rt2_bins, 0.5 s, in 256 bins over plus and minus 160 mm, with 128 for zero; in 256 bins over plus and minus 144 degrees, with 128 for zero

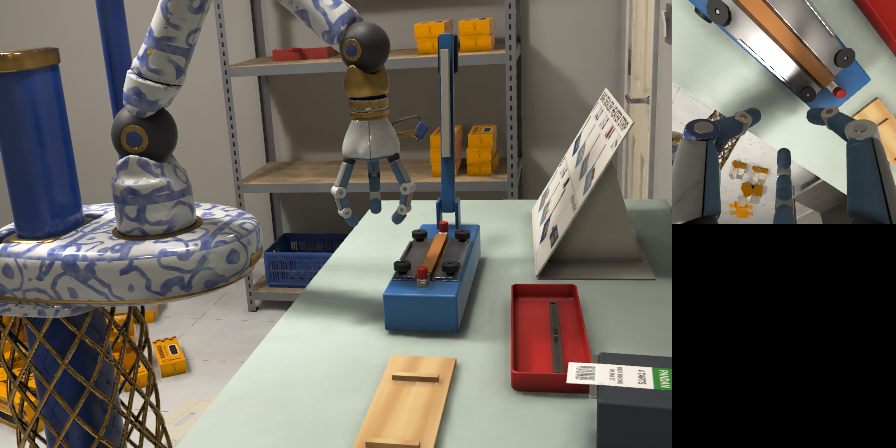R 477 -68 1033, 0 1 -100, 20 -98 -1, 60, tips 0 -38 146, 33 19 147, -33 19 147. Base. Camera 763 -1236 1367, -28 92 -28, 96 27 -7

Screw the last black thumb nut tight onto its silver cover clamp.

0 104 137 146 128 128 180 147 128 128 128 128 128 128 128 128 128 128 128 128
